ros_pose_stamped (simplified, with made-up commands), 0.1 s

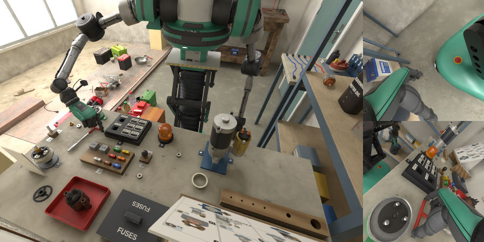R 416 -400 864, 9 -2 -100, 21 98 0, 55, tips 15 -1 125, 15 95 127, 6 45 63, -10 43 56, -22 42 51. L 52 312 489, -48 1 -88, -88 1 48, 96, tips 15 12 123, 21 -106 124, 4 -106 125, -13 -107 122, -28 -104 102. Base. Camera 878 110 1447, -70 -13 -70, -20 98 1
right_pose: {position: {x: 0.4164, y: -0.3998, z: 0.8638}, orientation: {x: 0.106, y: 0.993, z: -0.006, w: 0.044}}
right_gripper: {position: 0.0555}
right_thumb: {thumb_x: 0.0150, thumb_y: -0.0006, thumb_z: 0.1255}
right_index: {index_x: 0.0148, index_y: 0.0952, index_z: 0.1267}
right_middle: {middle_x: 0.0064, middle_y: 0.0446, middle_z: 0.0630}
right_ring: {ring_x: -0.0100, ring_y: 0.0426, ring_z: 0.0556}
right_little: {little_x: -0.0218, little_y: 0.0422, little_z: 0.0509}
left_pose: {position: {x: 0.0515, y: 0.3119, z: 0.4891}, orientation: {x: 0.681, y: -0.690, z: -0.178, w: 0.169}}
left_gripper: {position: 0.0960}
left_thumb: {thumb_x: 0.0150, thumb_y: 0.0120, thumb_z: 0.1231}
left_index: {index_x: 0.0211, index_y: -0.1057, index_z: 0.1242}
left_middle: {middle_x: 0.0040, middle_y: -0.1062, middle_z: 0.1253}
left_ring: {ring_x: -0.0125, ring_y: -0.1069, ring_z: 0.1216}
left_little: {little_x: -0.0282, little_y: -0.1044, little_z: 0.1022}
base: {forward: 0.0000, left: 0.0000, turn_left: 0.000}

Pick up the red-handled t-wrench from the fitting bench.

right_pose: {position: {x: 0.4170, y: -0.3999, z: 0.8775}, orientation: {x: 0.105, y: 0.992, z: -0.008, w: 0.062}}
right_gripper: {position: 0.0405}
right_thumb: {thumb_x: 0.0160, thumb_y: 0.0144, thumb_z: 0.1265}
right_index: {index_x: 0.0158, index_y: 0.0802, index_z: 0.1287}
right_middle: {middle_x: 0.0063, middle_y: 0.0446, middle_z: 0.0629}
right_ring: {ring_x: -0.0107, ring_y: 0.0425, ring_z: 0.0558}
right_little: {little_x: -0.0210, little_y: 0.0413, little_z: 0.0515}
left_pose: {position: {x: 0.0517, y: 0.3117, z: 0.4892}, orientation: {x: 0.681, y: -0.690, z: -0.178, w: 0.169}}
